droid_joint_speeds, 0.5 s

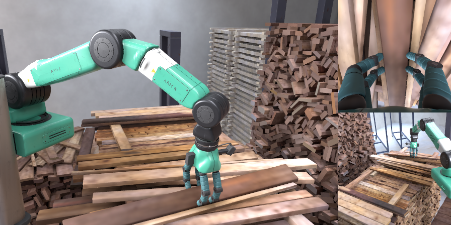R joints 85 62 60 6 64 37, 134 -606 87, 9 11 -99, -57 -81 -14, 49, tips 18 -31 146, 18 34 147, -18 34 146, -18 -31 146. Torso joints 861. Camera -522 -881 542, 83 47 -31, 50 -86 2

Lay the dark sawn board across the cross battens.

[0.00, -0.04, -0.01, 0.00, 0.05, 0.00, 0.73, 0.000, 0.011, -0.004, 0.000, -0.014, -0.008, 0.000, -0.014, -0.007, 0.000, 0.014, -0.006, 0.000]
